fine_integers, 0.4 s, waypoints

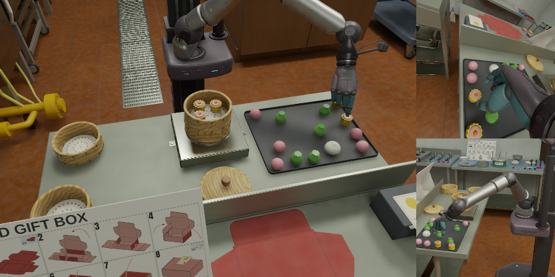R 563 455 79, 11 19 -97, 86 -50 0, 30, tips 15 15 124, 15 78 125, 7 43 74, -10 40 66, -22 39 59. Base. Camera 1258 -171 775, -68 14 -72, 21 98 0
56287,45496,7865,-26129,-15046,-3000,3042,1481,1519,12419,1509,7779,12543,666,4342,7374,-961,4048,6574,-2169,3862,5901,0,0,0

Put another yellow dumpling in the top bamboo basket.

56371,46525,2605,-25978,-15153,-3104,3041,1485,1515,12420,1513,7771,12539,667,4343,7385,-962,4048,6583,-2144,3872,5828,17,-1,2
